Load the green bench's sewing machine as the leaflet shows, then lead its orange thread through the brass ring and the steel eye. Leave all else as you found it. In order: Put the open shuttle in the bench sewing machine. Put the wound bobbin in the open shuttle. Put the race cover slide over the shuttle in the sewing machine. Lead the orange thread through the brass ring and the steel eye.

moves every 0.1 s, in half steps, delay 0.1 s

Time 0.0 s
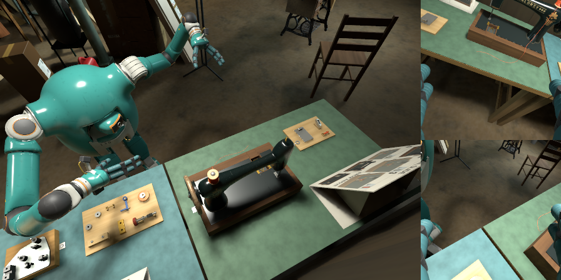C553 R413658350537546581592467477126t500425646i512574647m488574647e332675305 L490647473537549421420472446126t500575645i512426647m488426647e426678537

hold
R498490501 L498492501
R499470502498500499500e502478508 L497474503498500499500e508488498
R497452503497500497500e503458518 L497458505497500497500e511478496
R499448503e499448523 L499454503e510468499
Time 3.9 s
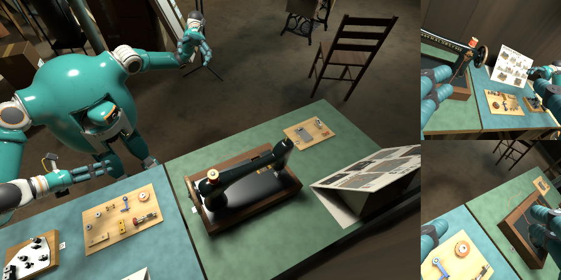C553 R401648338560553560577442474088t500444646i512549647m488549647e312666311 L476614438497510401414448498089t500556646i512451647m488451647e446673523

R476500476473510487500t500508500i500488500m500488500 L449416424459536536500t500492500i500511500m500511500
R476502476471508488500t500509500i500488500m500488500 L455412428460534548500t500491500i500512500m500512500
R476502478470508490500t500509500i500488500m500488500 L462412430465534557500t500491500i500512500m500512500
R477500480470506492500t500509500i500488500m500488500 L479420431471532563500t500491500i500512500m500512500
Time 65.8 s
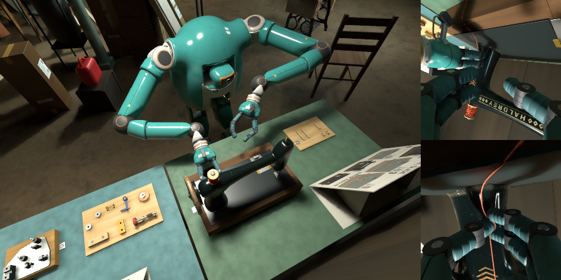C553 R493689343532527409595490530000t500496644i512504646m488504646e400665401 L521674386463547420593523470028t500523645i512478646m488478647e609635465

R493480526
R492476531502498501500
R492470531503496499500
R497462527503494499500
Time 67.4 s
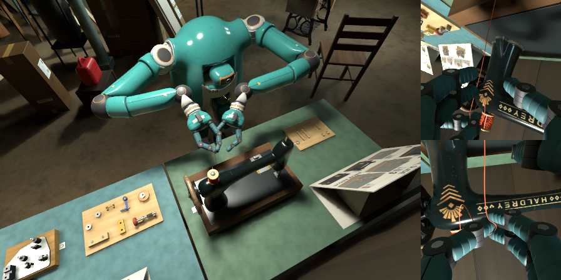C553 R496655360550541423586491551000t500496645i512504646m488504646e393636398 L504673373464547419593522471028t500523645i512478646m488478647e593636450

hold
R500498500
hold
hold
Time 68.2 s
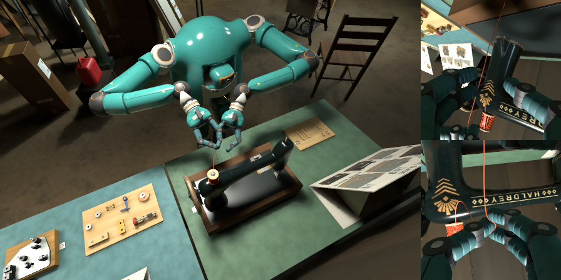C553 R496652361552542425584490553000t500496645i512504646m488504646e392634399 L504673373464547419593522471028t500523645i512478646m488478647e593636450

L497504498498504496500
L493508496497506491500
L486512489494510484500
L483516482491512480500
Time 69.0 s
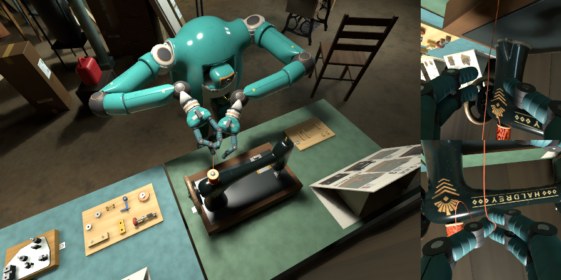C553 R496652361552542425584490553000t500496645i512504646m488504646e392634399 L499678367463547420592505460028t500523645i512478646m488478647e586635446

L490514479
L494508484
hold
hold
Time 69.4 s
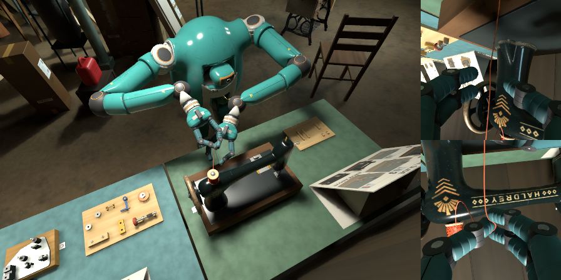C553 R496652361552542425584490553000t500496645i512504646m488504646e392634399 L496680362463547420591504460028t500523645i512478646m488478647e582636443

L501500498
L501500498
hold
Lt500496500i500504500m500504500
Lt500495500m500505500
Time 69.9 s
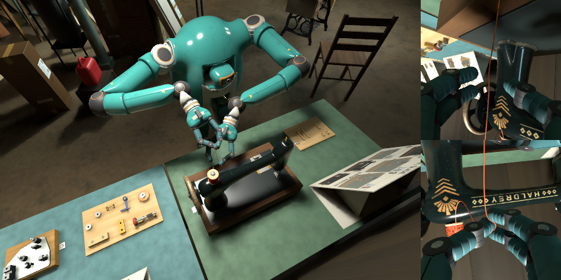C553 R496652361552542425584490553000t500496645i512504646m488504646e392634399 L496680362463547420592504460028t500523645i512478646m488478647e582637443

Lt500495500i500504500m500505500
Lt500495500i500504500m500505500
Lt500495500i500504500m500505500
Lt500495500i500504500m500505500
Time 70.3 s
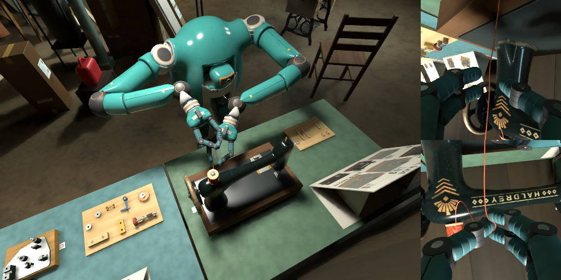C553 R496652361552542425584490553000t500496645i512504646m488504646e392634399 L496680362463547420592504460017t500517645i512482646m488483647e582637443

Lt500495500i500504500m500505500
Lt500495500i500504500m500505500
Lt500495500i500505500m500505500
Lt500495500i500505500m500505500
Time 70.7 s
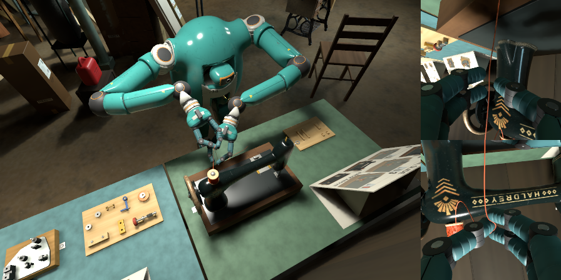C553 R496652361552542425584490553000t500496645i512504646m488504646e392634399 L496680362463547420592504460006t500511645i512487646m488489647e582637443

Lt500495500i500505500m500505500
Li500505500
Li500505500
Lt500497498i500502499m500503498
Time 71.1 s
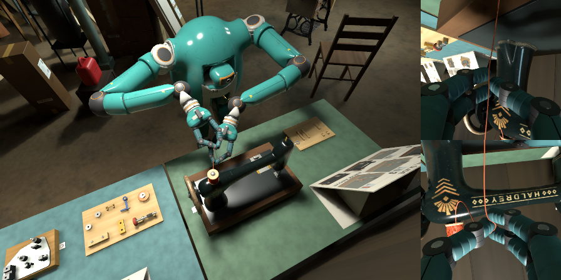C553 R496652361552542425584490553000t500496645i512504646m488504646e392634399 L496680362463547420592504460000t500506646i512493647m488494647e582637443

Lt500494497i500503498m500505497
Lt500492496i500504497m500507497
Lt500497499i500501499m500503499
Li500501500
Rt500498500i500502500m500502500
Rt500491501i500508501m500508501
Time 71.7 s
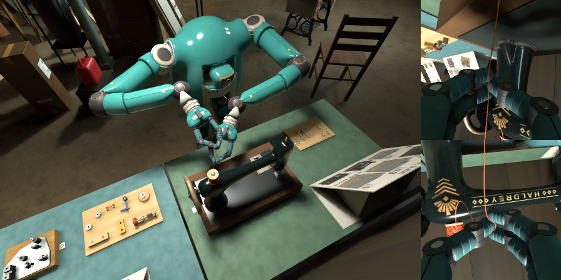C553 R496652361552542425584490553000t500496645i512504646m488504646e392634399 L496680362463547420592504460000t500504645i512494646m488496646e582637443

Rt500487501i500512501m500512501
Rt500488501i500511501m500511501
Rt500493500i500507500m500507500
hold
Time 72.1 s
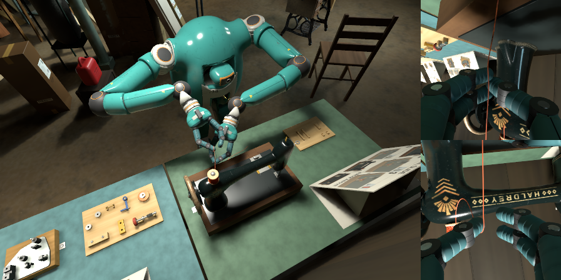C553 R496652361552542425584490553014t500483646i512515647m488515647e392634399 L496680362463547420592504460000t500504645i512494646m488496646e582637443

hold
hold
hold
hold
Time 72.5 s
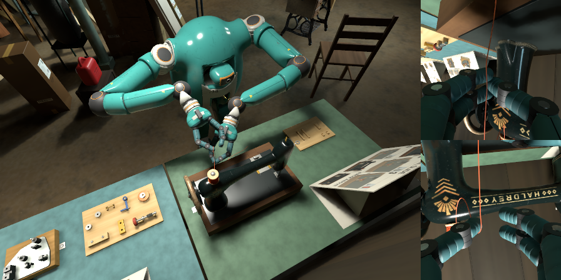C553 R496652361552542425584490553018t500482645i512517647m488517647e392634399 L496680362463547420592504460000t500504645i512494646m488496646e582637443

hold
R499500502502498501500
R494496506512490508500
R490490512519482512500 L501500503
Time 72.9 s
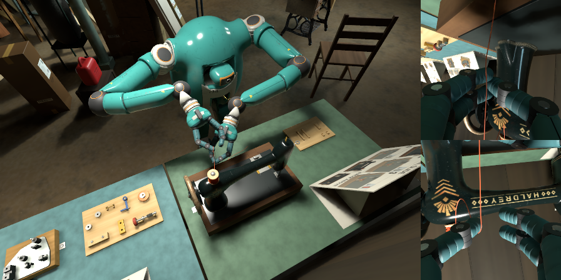C553 R496653362553544427584490554018t500482645i512517647m488517647e392634399 L496681362463547420592504460000t500504645i512494646m488496646e582637443

R485484526518482509500 L513496513
R483484537515484507500 L526496526
R497486546509482504500 L542492541
R513490551506476502500 L555492552t500494498i500503499m500505499
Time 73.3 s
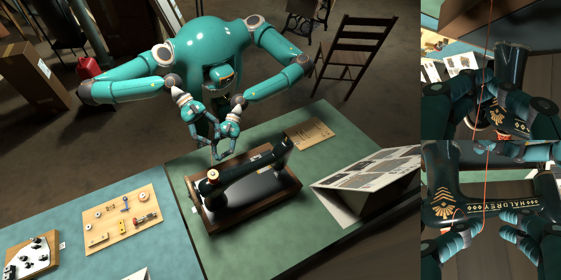C553 R493650368558555440577488563018t500482645i512517647m488517647e386624404 L500680366463547420592504460000t500504645i512494646m488496646e586636445

R523494546504470500500 L561490556t500492496i500505497m500507497e563482546
R529498540503464499500 L560490558i500505498m500507497
R532500535502464497500 L560486555
R532502532500466493500 L560484551t500493497
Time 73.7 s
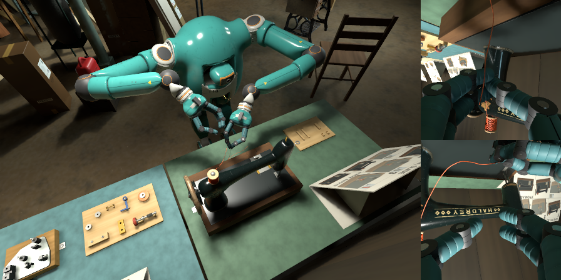C553 R499649378570557457560487579018t500482645i512517647m488517647e383621407 L514677379463547420592504460000t500503644i512495646m488496646e599633455

R533502531496468488500 L563478546
R534504529493470486500 L566472542
R535506527490472482500 L567466536499502497500
R535506523490476479500 L566462531
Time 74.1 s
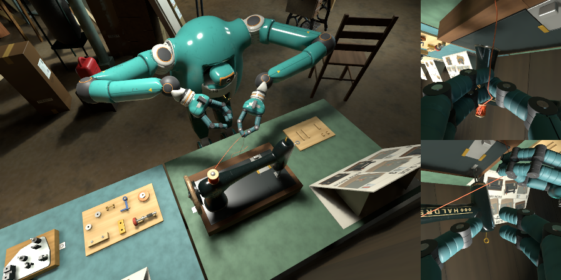C553 R506649386583548473538485591018t500482645i512517647m488517647e383624406 L528672389463547420592504460000t500503645i512495646m488496646e612628469

R535506520489480481500 L564456527500500500500
R533506519489484481500 L557448522501498503500
R531506518489490481500 L549436517502498504500e512432562
R530506517489494481500 L537428512504498505500e503426554
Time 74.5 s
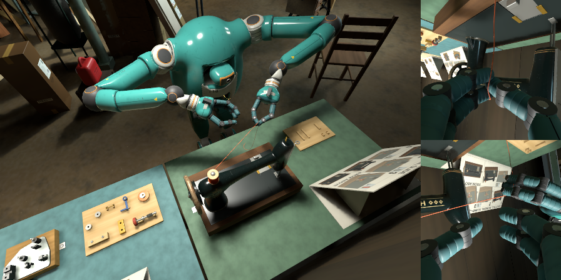C553 R514650391593533482522489597018t500482645i512517647m488517647e385632404 L541661395463547420592505461000t500503645i512495646m488496646e619618485

R530506517489494481500 L525422506503496507500e495430544
R531508515487496482500 L513420501505496508500e490438534
R532506513489498484500 L506414499505496508500e485442526
R531508515493500486500 L502418497505494508500e483446520
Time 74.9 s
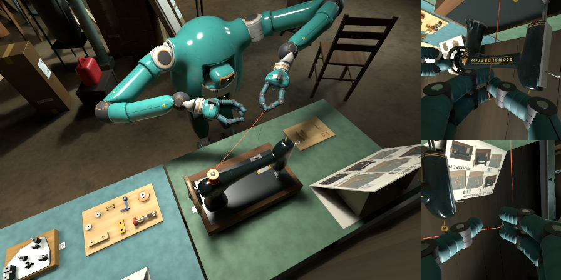C553 R521651394597518484517495598018t500482645i512517647m488517647e390648402 L546643396463547420592511463000t500503645i512495646m488496646e619602495

R531506515491500487500 L500418496505494508500
R530502517490502489500 L500414496503496509500
R530506517494502494500 L502418497503494509500
R531506515497502498500 L501420498503494509500
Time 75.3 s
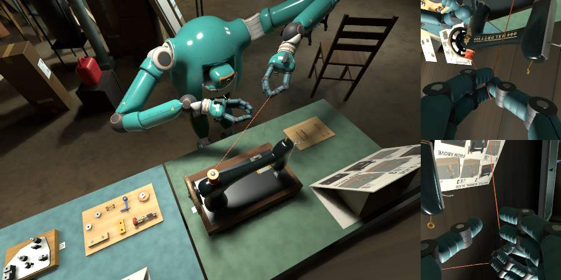C553 R528651398598508482518499598018t500482645i512517647m488517647e398664402 L546625395463547420593518467000t500503645i512495646m488496646e615592499

R526504512 L498434499505496508500
R518502509 L499454497
R508500505 L498476499501500503500
hold
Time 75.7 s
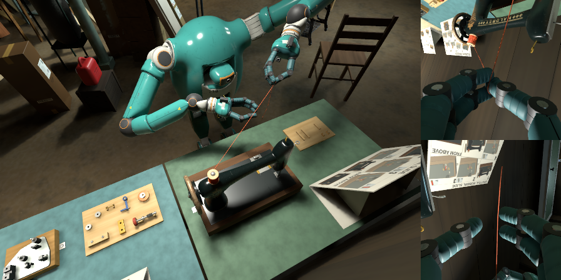C553 R533652400598507482518500598018t500482645i512517647m488517647e405670401 L546612395463547420593523470000t500503645i512495646m488496646e613588501

hold
R500500500
hold
hold
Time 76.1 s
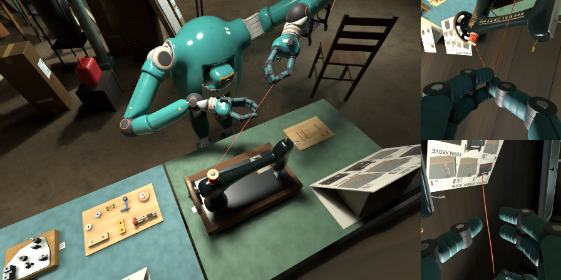C553 R533652400598508482518500598018t500482645i512517647m488517647e405670401 L546612395462547420593523470000t500503645i512495646m488496646e613588501

hold
hold
hold
hold
